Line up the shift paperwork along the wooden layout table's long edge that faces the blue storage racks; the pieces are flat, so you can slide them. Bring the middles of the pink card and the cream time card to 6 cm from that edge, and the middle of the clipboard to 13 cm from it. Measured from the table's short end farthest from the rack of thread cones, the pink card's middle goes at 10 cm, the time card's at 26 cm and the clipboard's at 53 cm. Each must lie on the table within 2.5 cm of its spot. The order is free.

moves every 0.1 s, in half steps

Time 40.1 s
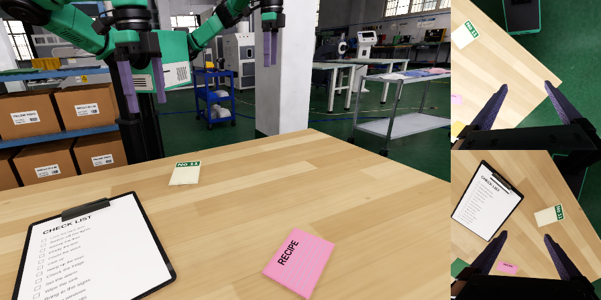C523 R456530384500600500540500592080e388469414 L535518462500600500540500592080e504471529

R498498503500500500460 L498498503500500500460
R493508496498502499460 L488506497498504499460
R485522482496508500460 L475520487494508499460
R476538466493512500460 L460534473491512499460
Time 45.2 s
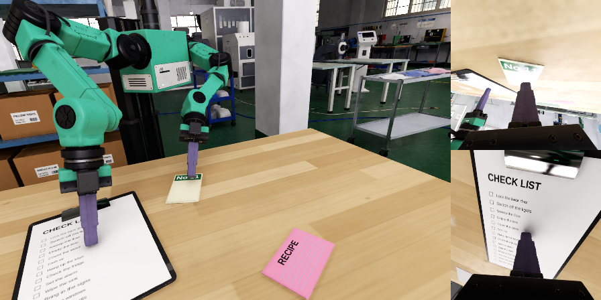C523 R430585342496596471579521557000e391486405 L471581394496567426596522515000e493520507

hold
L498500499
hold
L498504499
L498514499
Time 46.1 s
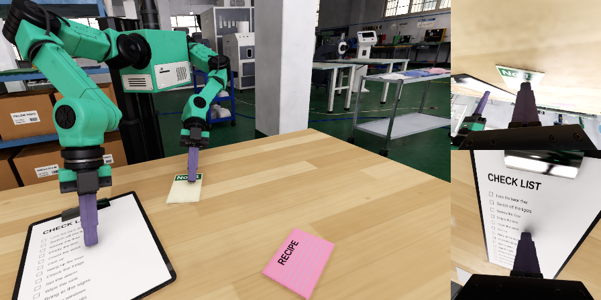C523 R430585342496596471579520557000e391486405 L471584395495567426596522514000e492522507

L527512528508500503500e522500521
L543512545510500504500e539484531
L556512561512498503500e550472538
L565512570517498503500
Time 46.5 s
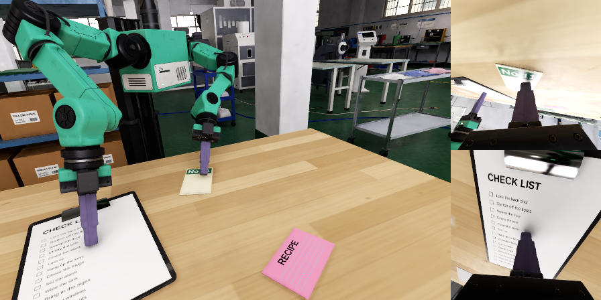C523 R430585342497595471579521557000e391486405 L480584405494570429596524515000e500520514

L569512575518498504500
L569510575517500506500
L570512576517500506500
L569512575518500504500e527442536
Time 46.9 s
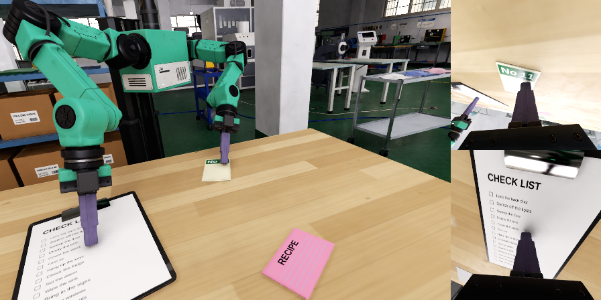C523 R430585342497595470579521557000e391486405 L494585421491577437595526518000e510510525

L568510577517500506500e522438537
Re501504498 L567510579516498505500e517446537
L569510578516498505500e512460538
L569510578517500506500
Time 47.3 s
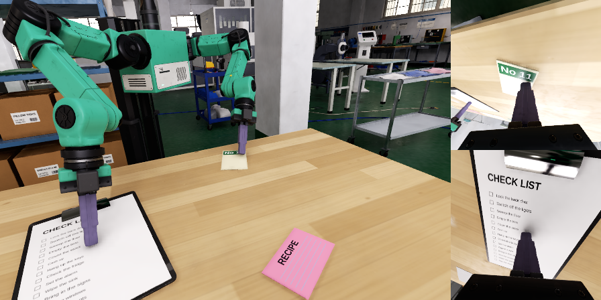C523 R430585342497596471579520557000e391486405 L509585437488582445594528521000e514499534

L565510578517500506500
L565510578517500506500
L565510578518500504500
L564510579517500506500e505506541
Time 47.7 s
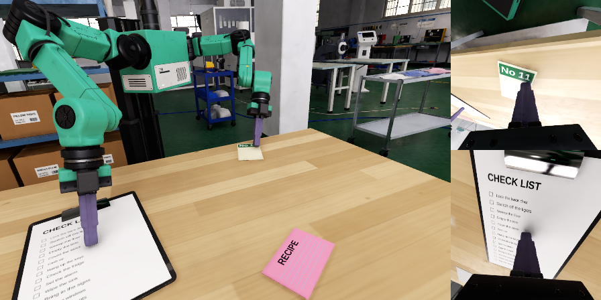C523 R430585342497596471579520557000e391486405 L523585454485587454593529524000e516498544

L562510574516500505500e503506533
L556510565514500504500e501506524
L543510552512500503500e502504513
L531510538510500504500
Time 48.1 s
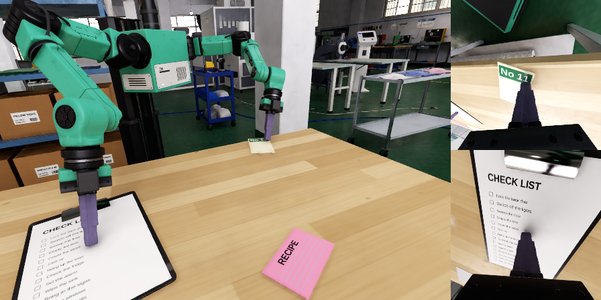C523 R430585342496596471579521557000e391486405 L534585466482590460592530526000e517499551

L519508523
L507508511504500500500
hold
hold
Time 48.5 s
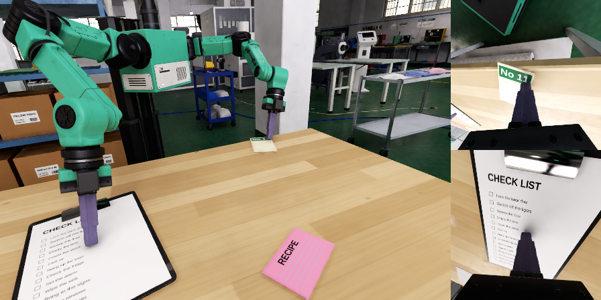C523 R430585342496596471579521557000e391486405 L535585468481591462592530526000e517500551

R506510513 L503506511
R514506527501500503500 L507508519504500500500
R525506551500500504500 L510508522
R534506566500500504500 L508506521503500502500
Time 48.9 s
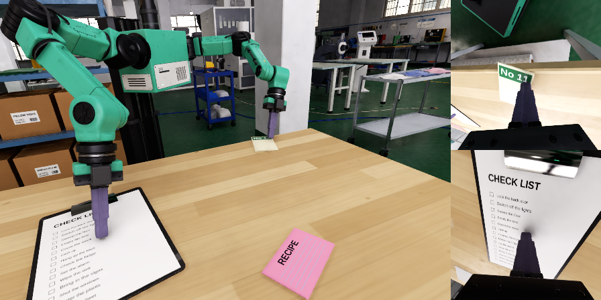C523 R434585348494595470579523557000e391484406 L537585470481591463592530527000e517500553

R545506584500502504500 L504506517
R549506592499502506500
R549506592500500507500
R550506594500500507500
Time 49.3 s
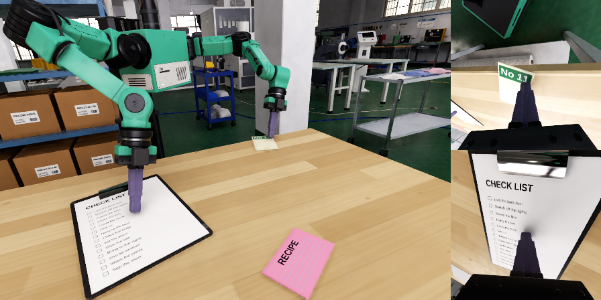C523 R444585367489594468578528556000e392485405 L537585472481591464591530527000e517500553

R550508594499502506500
R550508594499502506500
R550508594500502507500 L500508504
R549508592500502507500
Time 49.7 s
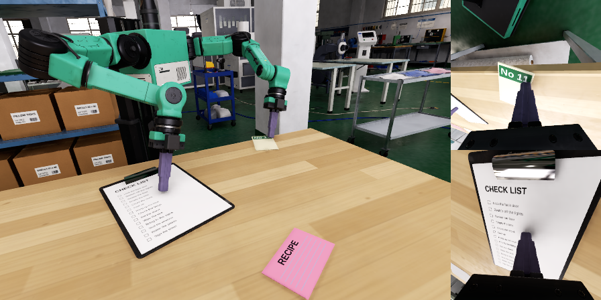C523 R455584388484593466577533554000e395500402 L537585472481591464592530527000e517500553

R549508592500502507500
R551508593499500506500
R550510594497500508500
R551510593500500507500e584568519
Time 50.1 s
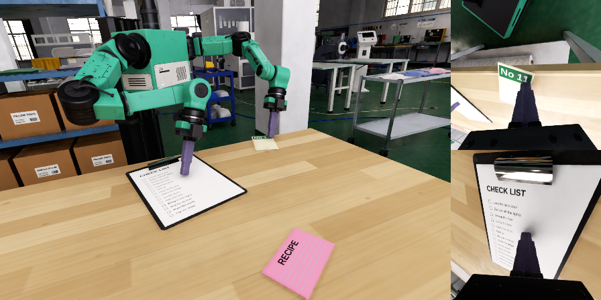C523 R466584408478591465576539552000e406529406 L537585472481591464592530527000e517500553

R548510586501500506500e590510499
R539508571500502504500e582482492
R525508551500502504500e561482496
R515508533e538488500
